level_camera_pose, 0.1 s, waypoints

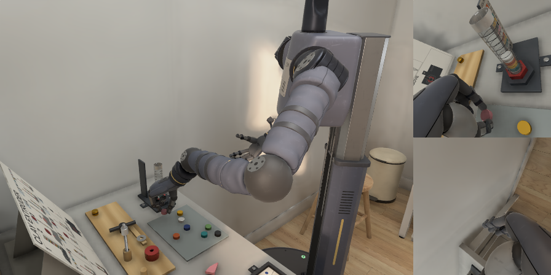R 124 543 1222, -97 -11 -23, -17 95 26, 96, tips 15 -12 123, 21 106 124, 4 106 125, -13 107 122, -28 104 102. L -134 588 831, 0 100 0, 97 0 -26, 6, tips 15 -32 124, 15 -63 125, 7 -44 70, -10 -40 62, -21 -39 56. Base. Camera 638, 0 38 93, 100 0 0
R531636556403489477483595526096t500500500i500500500m500500500r500500500l500500500 L466647458500600500597500474006t500500500i500500500m500500500r500500500l500500500 B500500500

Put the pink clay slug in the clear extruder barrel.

R531636556403488477482595527096 L465631461499600500597500475000t501492498i501506498m500500497r500500498l500499498
